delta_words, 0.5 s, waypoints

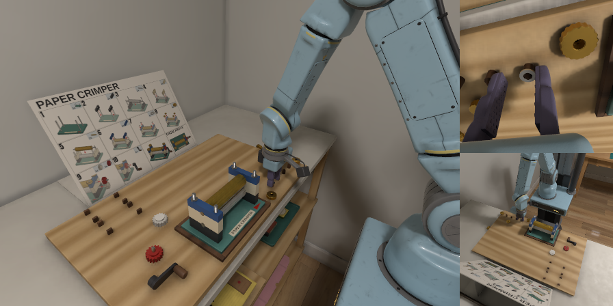R 129 437 561, 0 100 0, -59 0 -81, 31. Camera 1277, 1 52 85, 100 -2 0

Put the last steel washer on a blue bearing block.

R up 1 close 30
